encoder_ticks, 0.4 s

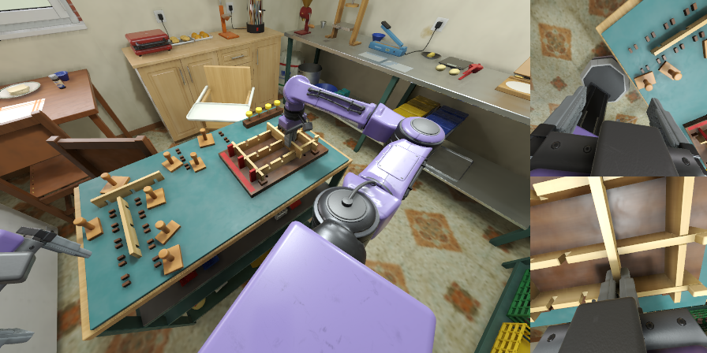R joints 80 106 103 107 -50 -113 54, 354 -555 88, 0 0 -100, -28 -96 0, 9. L joints 159 33 52 116 -9 -95 116, 370 110 251, 0 0 -100, 48 -88 0, 94. Torso joints 671. Base. Head -52 52. Camera 96 -60 561, 38 -49 -78, -79 -61 0
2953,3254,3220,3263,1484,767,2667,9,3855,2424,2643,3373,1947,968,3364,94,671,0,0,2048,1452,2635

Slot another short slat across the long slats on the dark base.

2953,3253,3217,3265,1479,772,2667,0,3855,2425,2643,3373,1947,968,3364,94,671,0,0,2048,1453,2635
